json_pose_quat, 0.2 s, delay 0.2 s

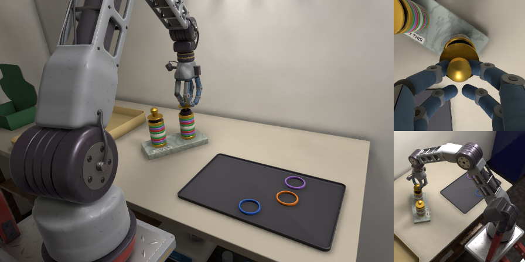R 863 136 172, -1 0 -100, 100 -2 -1, 17, tips 19 -17 147, 18 16 146, -18 11 145, -18 -10 145. Base. Camera 60 -411 524, 75 49 -44, 52 -85 -7
{"arm": {"position": [0.863, 0.136, 0.172], "rotation": [0.001, -0.715, -0.699, 0.003], "gripper": 0.017, "thumb": [0.019, -0.017, 0.147], "index": [0.018, 0.016, 0.146], "middle": [-0.018, 0.011, 0.145], "ring": [-0.018, -0.010, 0.145]}, "base": [0.000, 0.000, 0.000]}

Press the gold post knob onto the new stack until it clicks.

{"arm": {"position": [0.864, 0.140, 0.172], "rotation": [0.002, -0.715, -0.699, 0.001], "gripper": 0.003, "thumb": [0.019, -0.013, 0.145], "index": [0.018, 0.010, 0.144], "middle": [-0.018, 0.010, 0.145]}}
